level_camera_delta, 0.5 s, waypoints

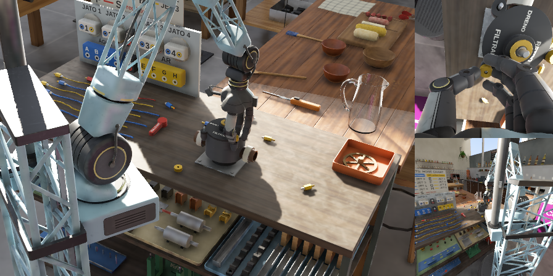R 124 1038 1564, 0 100 0, 37 0 93, 21, tips 0 -18 174, 30 8 173, 0 26 179, -30 8 174. Base. Camera 2010, 2 56 83, 100 -4 0

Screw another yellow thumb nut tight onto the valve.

R497502505500613499486t500518492i500500500m500478493r500501500 B500500500
